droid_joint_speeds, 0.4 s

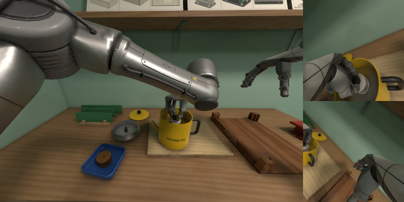R joints 0 96 54 112 102 -104 28, 409 -538 292, 0 0 -100, 100 0 0, 104, tips 9 -10 133, 25 112 135, 7 113 135, -11 113 131. L joints 134 14 -90 96 96 -81 118, 508 -232 153, 0 0 -100, -98 -19 0, 21, tips 15 -30 134, 26 -68 135, 6 -67 134, -11 -43 68. Torso joints 558. Base. Head -14 24. Camera 143 -27 411, 89 -22 -41, -24 -97 0

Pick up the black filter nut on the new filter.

[0.00, 0.00, 0.00, -0.01, 0.00, 0.00, -0.01, 0.00, 0.000, 0.000, 0.000, 0.000, 0.000, 0.000, 0.000, 0.000, 0.000, 0.000, 0.000, 0.000, -0.36, 0.42, 0.13, 0.40, -0.52, 0.85, -1.40, 0.95, -0.002, -0.008, -0.002, 0.000, 0.003, -0.001, 0.000, 0.004, -0.002, 0.000, -0.002, -0.010, -0.004, 0.000, 0.000, 0.000, 0.00, 0.00]
